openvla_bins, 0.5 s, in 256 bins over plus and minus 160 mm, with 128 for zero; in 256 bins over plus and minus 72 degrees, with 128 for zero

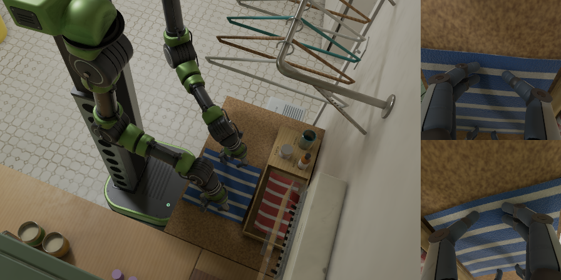R 13 248 1442, -6 47 88, -84 -50 22, 36, tips 0 -27 145, 12 26 146, -12 25 146. L 90 93 1532, -6 48 88, 92 37 -14, 36, tips 0 27 146, 12 -26 147, -12 -26 147. Base. Camera 2285, 4 -48 -87

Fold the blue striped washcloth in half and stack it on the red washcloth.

125 130 135 128 128 128 73 128 128 128 128 128 128 128 128 128 125 129 136 127 127 128 73 128 128 128 128 128 128 128 128 128 128 128 128
